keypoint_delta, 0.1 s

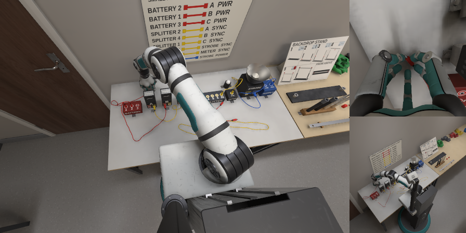R -181 860 654, 5 100 4, -80 6 -60, 31, tips 0 -24 146, 22 -7 147, 14 19 147, -14 19 147, -22 -7 146. Base. Camera 1659, 0 90 44, 100 0 0

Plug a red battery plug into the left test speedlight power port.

R496509495503500503496501496t500500500i500500500m501500499r500500499l500500499 B500500500
